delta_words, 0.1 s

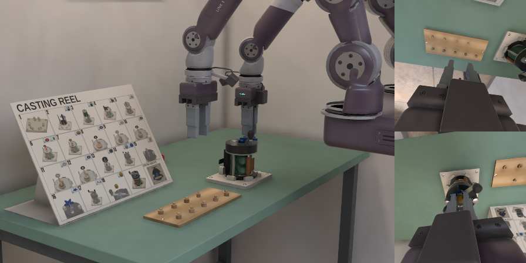R 148 350 1655, 1 100 0, -49 0 -87, 16. L 6 312 1452, 0 100 -1, 58 1 81, 32. Base. Camera 1348, 0 21 98, 100 -1 0

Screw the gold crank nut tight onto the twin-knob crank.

R up 1 cw 6 close 6 L right 0 B500500500
